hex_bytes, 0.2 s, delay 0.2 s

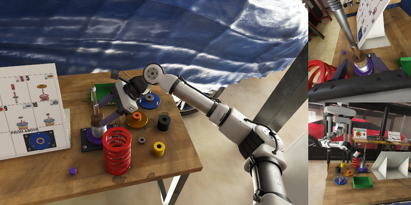R -119 568 467, -74 61 -27, -35 -1 94, 67. Camera 1446, 7 73 68, 99 -10 0

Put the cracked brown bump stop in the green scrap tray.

8037FB8268008008007EC
